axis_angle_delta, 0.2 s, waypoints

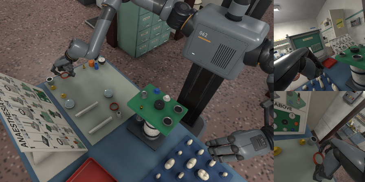R 548 -572 24, 0 1 -100, 44 -90 -1, 23, tips 17 19 107, 26 74 109, 6 44 68, -13 40 61. L 530 177 235, 23 -53 -82, -84 32 -44, 0, tips 16 -38 123, 24 -49 124, 6 -50 124, -13 -51 121. Base. Camera 849 101 723, -53 -35 -77, -62 78 7

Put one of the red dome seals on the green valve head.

right position: 0.0 0.0 1.6; rotation: -0.40 0.27 0.88 0.3; gripper: 0.9; thumb: 0.1 0.2 0.0; index: 0.0 -0.4 -0.1; middle: 0.0 0.0 -0.1; ring: 0.0 0.0 -0.1
left position: 0.0 0.1 0.0; rotation: -0.21 -0.77 -0.60 0.2; thumb: 0.0 -0.3 -0.1; index: 0.0 -0.3 0.0; middle: 0.0 0.0 -0.1; ring: -0.1 -0.1 0.0
base: 0.0 0.0 0.0
